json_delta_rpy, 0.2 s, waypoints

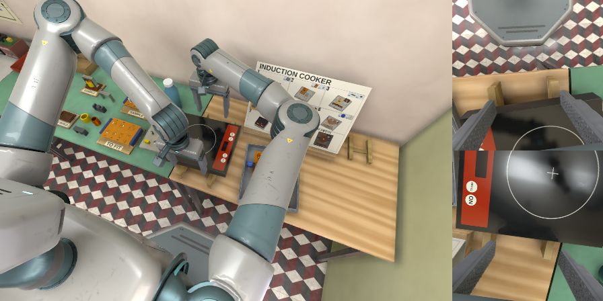R 640 49 117, -1 0 -100, -10 99 0, 100. L 391 22 116, 1 0 -100, -10 99 0, 100. Base. Camera 146 -251 828, 43 22 -87, 40 -92 -3

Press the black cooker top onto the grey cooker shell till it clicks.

{"right": {"position": {"x": 0.1, "y": 0.2, "z": -1.0}, "rotation": {"roll": 0.1, "pitch": -0.2, "yaw": 0.4}}, "left": {"position": {"x": -0.5, "y": -0.5, "z": -0.9}, "rotation": {"roll": -0.1, "pitch": 0.1, "yaw": -0.4}}, "base": {"forward": 0.0, "left": -0.1, "turn_left": 0.0}}
